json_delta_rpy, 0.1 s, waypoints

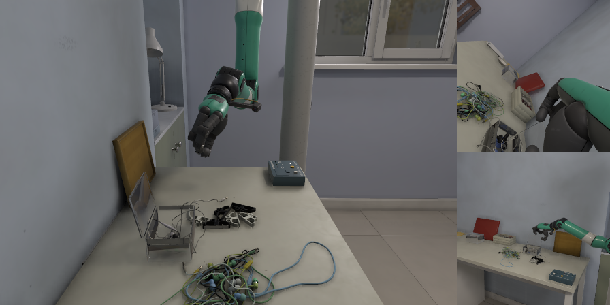R 223 627 178, 34 39 -85, 8 89 45, 27, tips 24 26 133, 25 91 135, 9 54 93. Camera 151 1291 405, 1 -95 -31, -100 -1 0

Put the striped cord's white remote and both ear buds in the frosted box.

{"arm": {"position": {"x": -13.0, "y": -15.0, "z": 16.8}, "rotation": {"roll": 4.0, "pitch": 2.3, "yaw": -0.9}, "thumb": {"thumb_x": 0.0, "thumb_y": -0.4, "thumb_z": 0.0}, "index": {"index_x": -0.2, "index_y": 0.2, "index_z": -0.1}, "middle": {"middle_x": 0.0, "middle_y": 0.0, "middle_z": 0.1}}}
